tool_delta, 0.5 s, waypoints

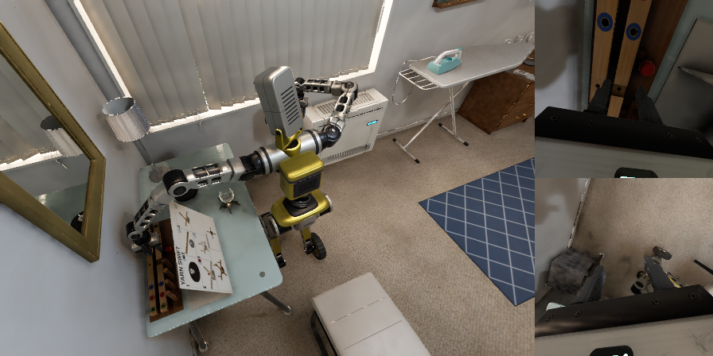R 123 995 1352, 0 100 0, 89 0 -45, 64. L -612 1116 517, 0 100 0, 94 0 35, 42. Base. Camera 1947, -5 76 64, 100 7 0

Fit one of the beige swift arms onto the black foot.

R500500500 L497501555501499501500 B500500500
